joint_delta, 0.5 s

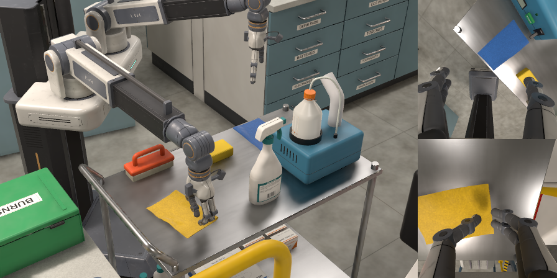R joints 40 89 231 0 -88 1, 556 -588 891, 1 0 -100, 75 -66 1, 16, tips 0 -19 145, 12 14 146, -12 13 146. L joints -19 106 224 0 -106 109, 637 -33 1079, 0 0 -100, 0 -100 0, 126, tips 0 75 145, 12 -74 147, -12 -74 147. Torso joints 641. Camera 818 -1812 2020, -16 81 -57, 98 18 -1

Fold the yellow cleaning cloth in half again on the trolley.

R499491504501508440499t500503501i500502501m500503501
